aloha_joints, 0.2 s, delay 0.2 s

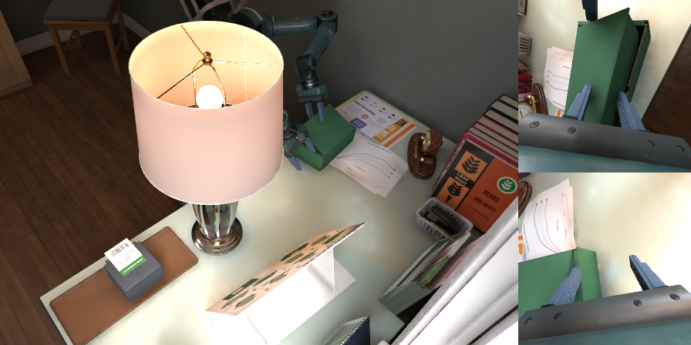R joints 98 33 -101 96 -107 56 71, 582 -72 78, 50 26 -82, 7 -96 -26, 80. L joints 101 42 -96 116 -112 68 -13, 503 99 112, 53 -20 -82, -84 -1 -54, 44. Torso joints 224. Base. Camera 1081 -970 1136, -41 52 -75, 75 66 5
[1.763, 0.739, -1.678, 2.033, -1.948, 1.182, -0.228, 0.40, 1.716, 0.569, -1.763, 1.669, -1.861, 0.974, 1.234, 0.73, 0.224, 0.000, 0.000, 0.000]

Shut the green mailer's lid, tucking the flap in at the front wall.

[1.760, 0.737, -1.680, 2.018, -1.940, 1.184, -0.235, 0.39, 1.716, 0.565, -1.765, 1.668, -1.861, 0.977, 1.232, 0.73, 0.224, 0.000, 0.000, 0.000]
